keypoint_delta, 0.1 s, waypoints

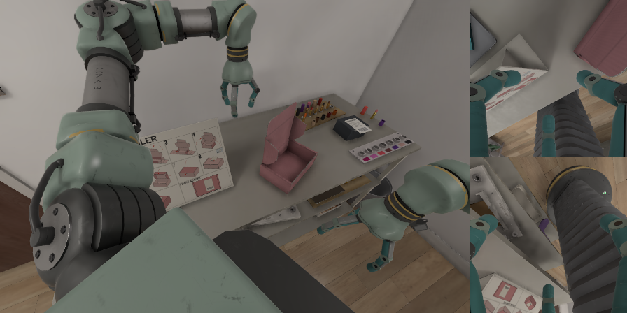R 299 493 166, -24 97 -3, -57 -17 -80, 135, tips 0 -75 146, 66 38 147, -66 37 147. L 8 334 542, 1 100 -2, 95 -1 32, 77, tips 0 47 147, 40 -24 146, -40 -23 146. Base. Head 42 47. Camera 667, 0 74 68, 100 0 0

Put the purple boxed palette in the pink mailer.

R500500500498500495501500504t500500501i500500500m500501500 L416507559495501472497498567t500500500i500500500m500500500 B500500500 E499500
